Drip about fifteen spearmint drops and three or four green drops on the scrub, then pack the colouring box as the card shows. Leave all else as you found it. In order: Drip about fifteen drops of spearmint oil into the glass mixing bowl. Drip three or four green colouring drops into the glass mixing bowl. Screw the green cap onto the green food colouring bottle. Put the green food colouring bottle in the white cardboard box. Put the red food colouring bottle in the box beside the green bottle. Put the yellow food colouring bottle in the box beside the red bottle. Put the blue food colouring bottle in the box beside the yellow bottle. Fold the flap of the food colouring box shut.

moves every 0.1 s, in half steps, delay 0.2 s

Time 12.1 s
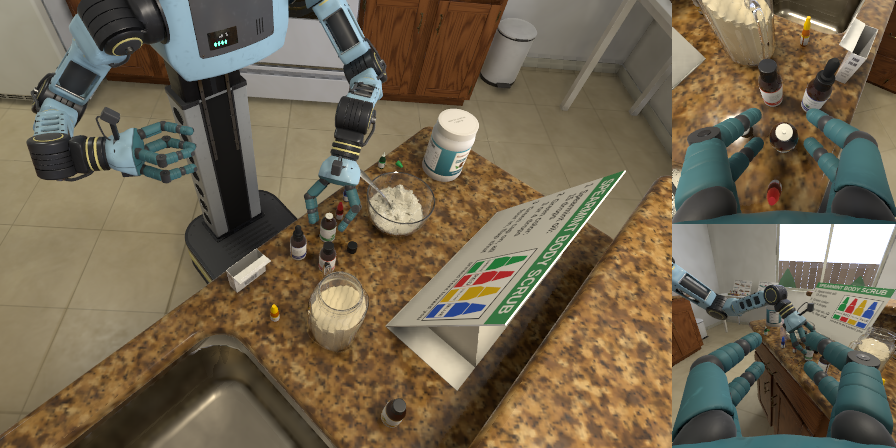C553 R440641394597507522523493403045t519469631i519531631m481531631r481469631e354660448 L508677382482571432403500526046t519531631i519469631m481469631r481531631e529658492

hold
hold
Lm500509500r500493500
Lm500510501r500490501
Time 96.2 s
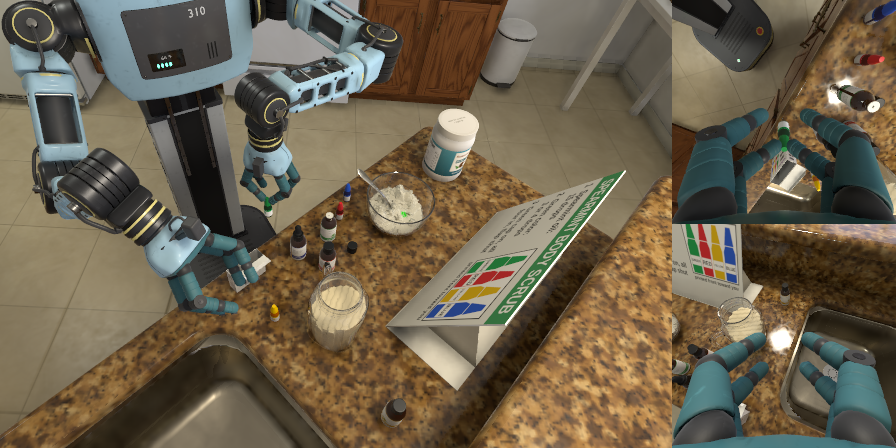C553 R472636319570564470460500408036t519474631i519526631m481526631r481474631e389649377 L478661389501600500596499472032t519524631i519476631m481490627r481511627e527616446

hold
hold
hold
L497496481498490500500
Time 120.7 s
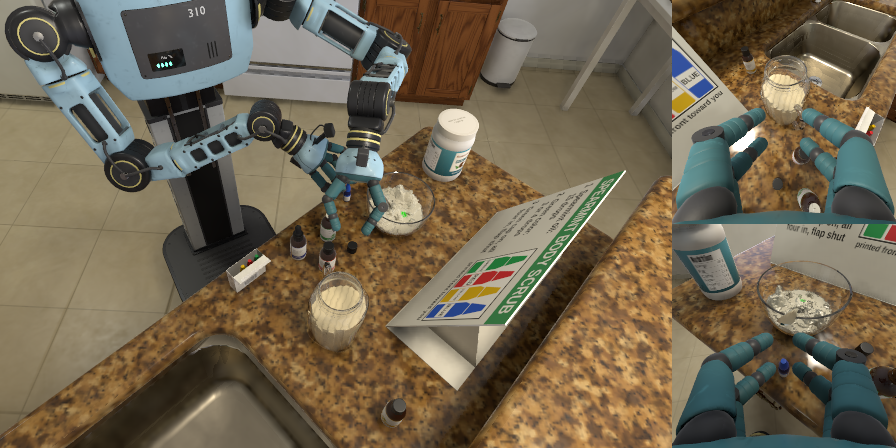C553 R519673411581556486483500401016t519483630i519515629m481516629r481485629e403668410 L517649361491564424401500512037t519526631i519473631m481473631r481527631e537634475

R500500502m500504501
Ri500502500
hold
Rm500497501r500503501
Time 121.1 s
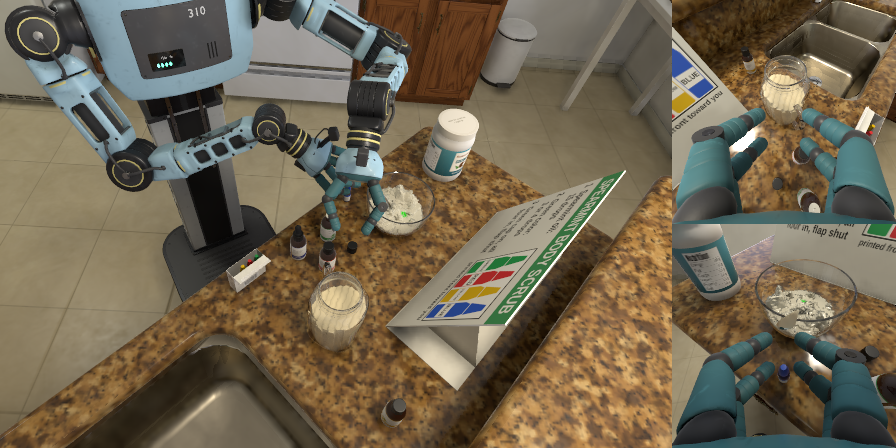C553 R520674411582556486483500401023t519480631i519519631m481519631r481481631e403668410 L517649361491564424401500512037t519526631i519473631m481473631r481527631e537634475

Rm500492498r500508498
hold
Rm500492497r500508497
Rm500493497r500507497
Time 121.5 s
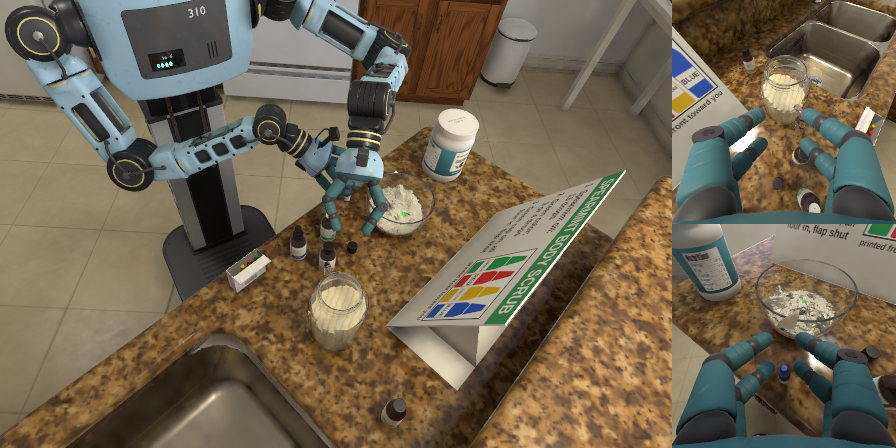C553 R520674411582556486483500401023t519480631i519520631m481516631r481485631e403668410 L517649361491564424401500512037t519526631i519473631m481473631r481527631e537634475

Rm500493497r500507497
Rm500493497r500507497
Rm500493497r500507497
hold
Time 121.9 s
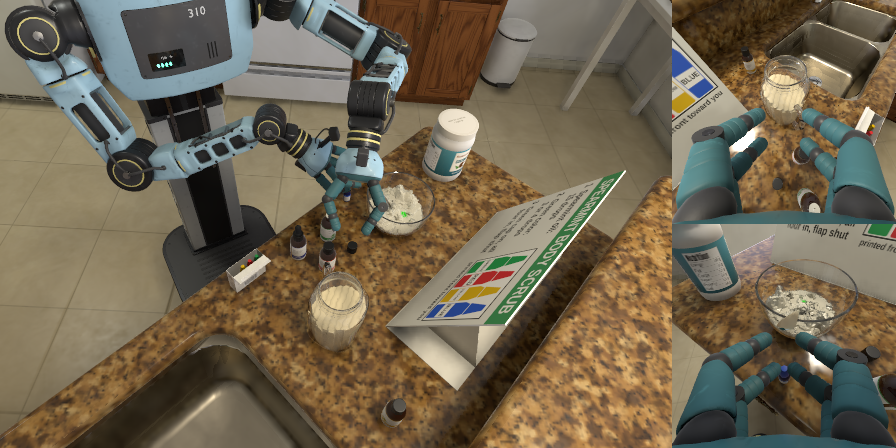C553 R520674411582556486483500401023t519480631i519520631m481511629r481489629e403668410 L517649361491564424401500512037t519526631i519473631m481473631r481527631e537634475

hold
R479484503
R461470504
R443452501
R430442493500504500500
R418428467500508500500
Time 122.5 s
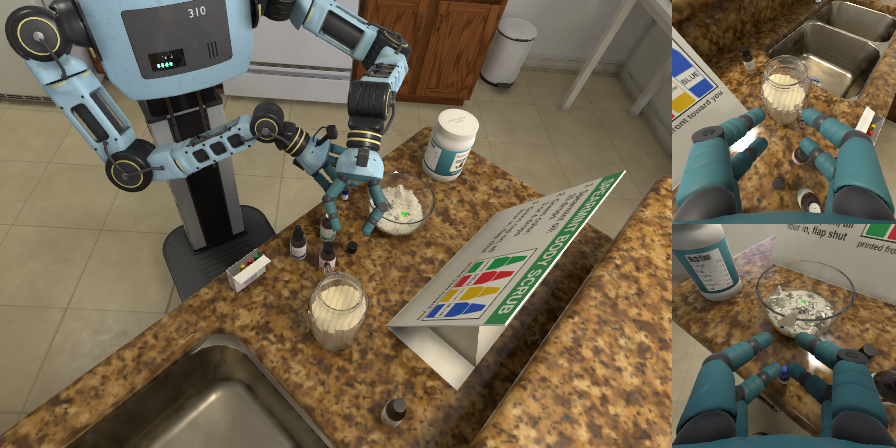C553 R517672412582556486483500401023t519480631i519520631m481511628r481490629e401669409 L517649361491564424401500512037t519526631i519473631m481473631r481527631e537634475

R411418437500512500500e463500464
R407418408500516500500e461494453
R406426390500520500500e457492451
R404444377500524500500e451492454
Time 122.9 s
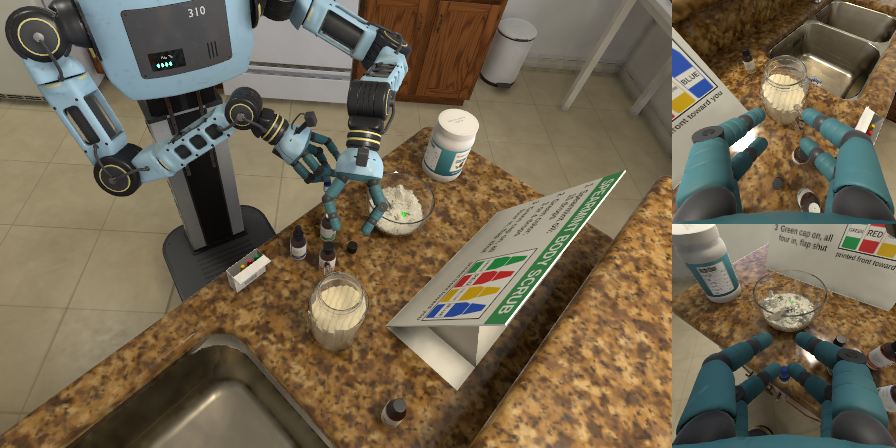C553 R505661406581556483479501402023t519480631i519520631m481511628r481490629e395670405 L517649361491564424401500512037t519526631i519473631m481473631r481527631e537634475

R401460369500526500500
R400476365500526502500
R398490362498526502500
R398500362498524502500
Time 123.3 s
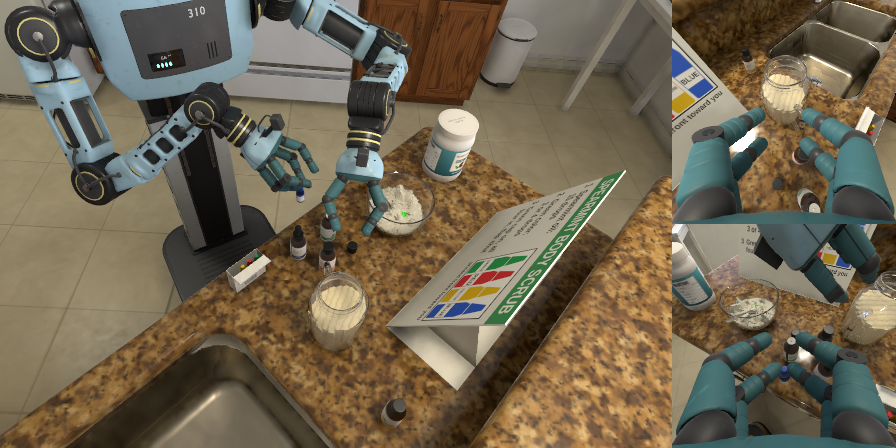C553 R492653389579556475469501405023t519480631i519520631m481511628r481490629e388669399 L517649361491564424401500512037t519526631i519473631m481473631r481527631e537634475

R400506365498522500500e417492477
R407510374500518500500e420490479
R419514388500516500500e430488485
R438518417
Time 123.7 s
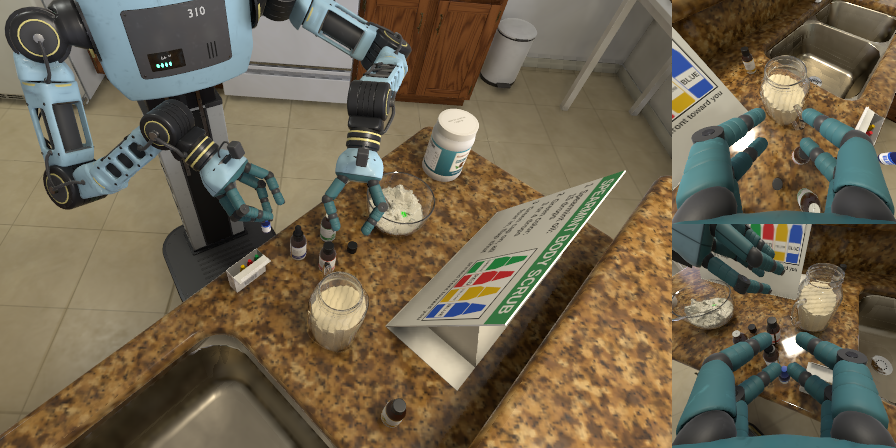C553 R475652365575556464457501410023t519480631i519520631m481511628r481490629e373668394 L517649361491564424401500512037t519526631i519473631m481473631r481527631e537634475

R456520444
R474514470498504500500
hold
R495502495
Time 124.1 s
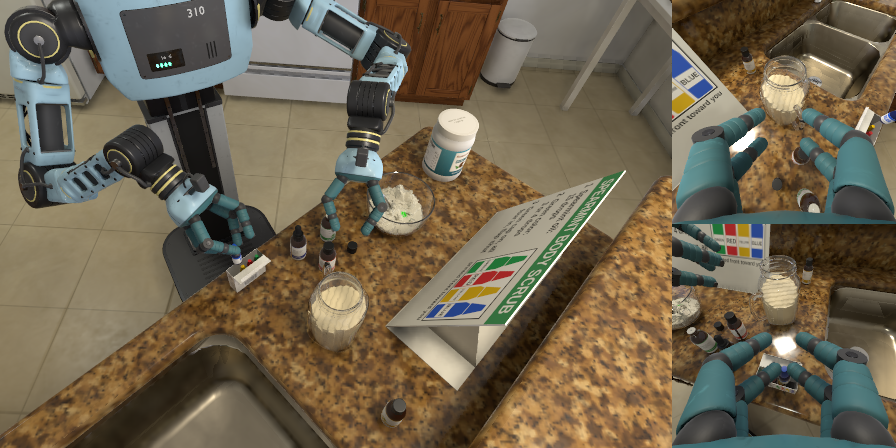C553 R465655351573556461452501412023t519480631i519520631m481511628r481490629e365667394 L517649361491564424401500512037t519526631i519473631m481473631r481527631e537634475

hold
hold
hold
hold
hold
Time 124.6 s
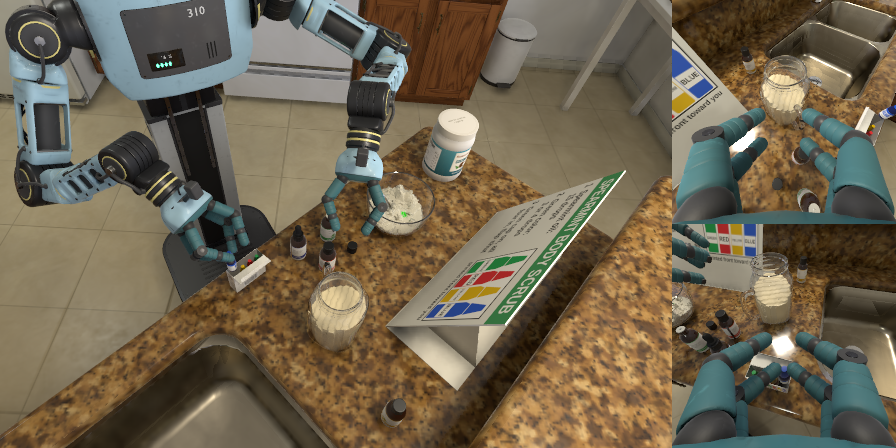C553 R464656350572556460451501413023t519480631i519520631m481511628r481490629e364667394 L517649361491564424401500512037t519526631i519473631m481473631r481527631e537634475

R499498504
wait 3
R501508504
R503516505502500502500
R501524504
R499528504
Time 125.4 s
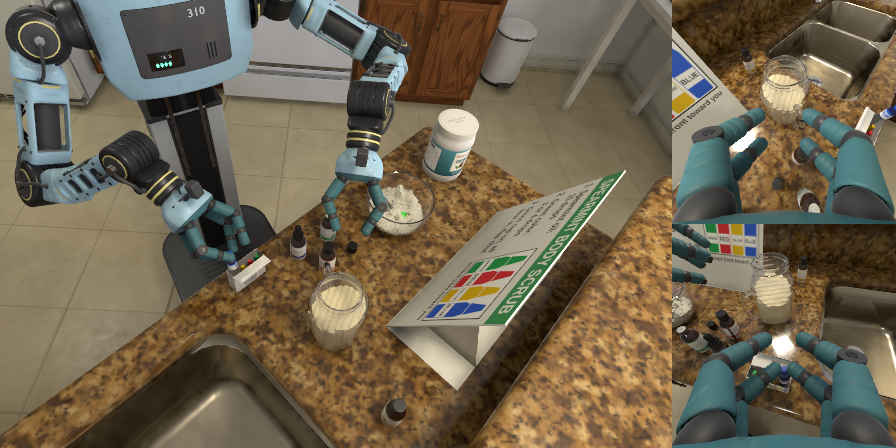C553 R465656350572556460451500413023t519480631i519520631m481511628r481490629e365667394 L517649361491564424401500512037t519526631i519473631m481473631r481527631e537634475

R498540502
R498550502
R496552499
R498546502
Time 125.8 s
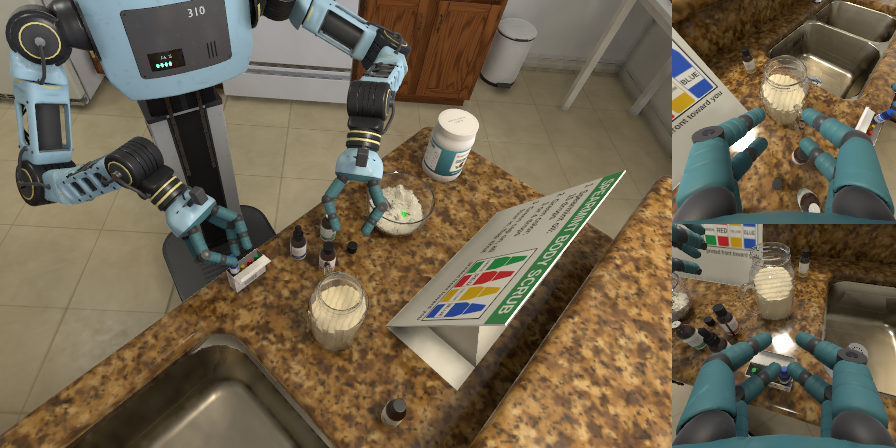C553 R465662351572557460451501413023t519480631i519520631m481511628r481490629e363669397 L517649361491564424401500512037t519526631i519473631m481473631r481527631e537634475

R498532502
hold
hold
hold
